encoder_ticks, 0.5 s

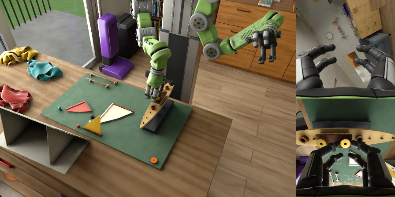R joints -38 21 26 67 108 158 146, 480 92 155, 1 -7 -100, 100 2 0, 23, tips 18 -20 147, 18 20 147, -18 14 145, -18 -15 145. L joints 88 -13 34 119 122 -113 -33, 342 481 436, 100 0 -9, -8 50 -86, 46, tips 18 31 131, 18 -31 131, -18 -31 131, -18 31 131. Torso joints 773. Base. Camera 1239 441 935, -65 -32 -69, -46 89 1
1620,2287,2347,2809,3272,3842,3713,23,18,-20,147,18,20,147,-18,14,145,-18,-15,145,3048,1905,2430,3400,3439,758,1676,46,18,31,131,18,-31,131,-18,-31,131,-18,31,131,773,0,0,2048

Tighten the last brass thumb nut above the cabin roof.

1620,2257,2425,2756,3378,3714,3163,29,19,-22,147,18,23,147,-18,22,146,-18,-22,146,3048,1905,2430,3400,3439,758,1676,46,18,31,131,18,-31,131,-18,-30,131,-18,31,131,773,0,0,2048
